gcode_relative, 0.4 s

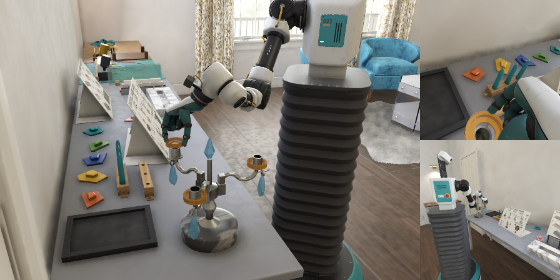R 550 -419 263, 35 -7 -93, -29 -96 -4, 36, tips 14 8 124, 15 74 125, 6 45 63, -10 43 56, -22 41 51. Base. Camera 1474 -28 697, -88 -26 -40, -29 96 0

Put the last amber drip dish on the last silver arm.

G91 G1 X0.3 Y0.7 Z-2.9 A-0.2 B0.0 C0.0 S20.5
